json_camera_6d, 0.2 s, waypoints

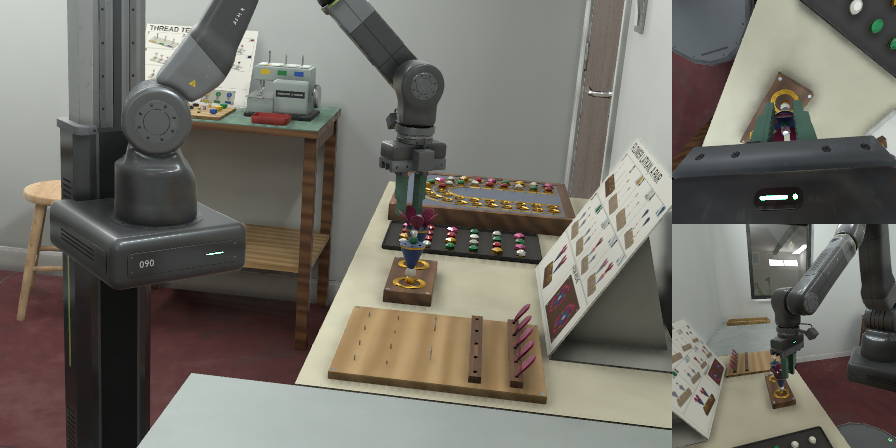R 131 -28 1724, -6 96 27, 89 -7 45, 23. Base. Camera 538, 6 -96 -27
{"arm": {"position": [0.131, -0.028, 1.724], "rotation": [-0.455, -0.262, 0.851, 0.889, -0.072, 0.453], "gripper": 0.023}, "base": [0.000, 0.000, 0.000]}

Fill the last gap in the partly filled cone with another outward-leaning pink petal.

{"arm": {"position": [0.131, -0.028, 1.723], "rotation": [-0.455, -0.264, 0.851, 0.889, -0.073, 0.453], "gripper": 0.038}, "base": [0.000, 0.000, 0.000]}
